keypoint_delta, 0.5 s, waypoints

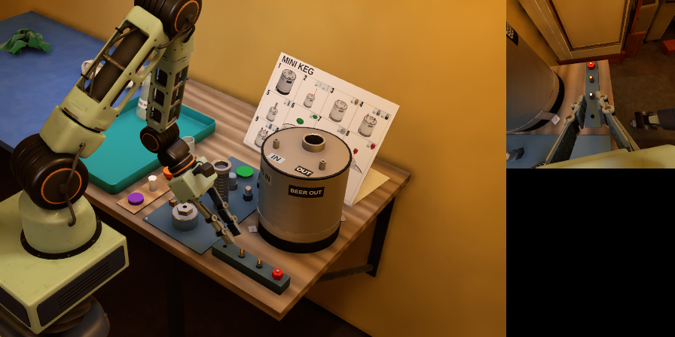R -10 939 1010, 59 76 -29, -44 -1 -90, 22. Base. Camera 1813, 3 60 80, 100 -5 0

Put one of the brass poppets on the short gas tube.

R525532485499499499504500507 B500500500
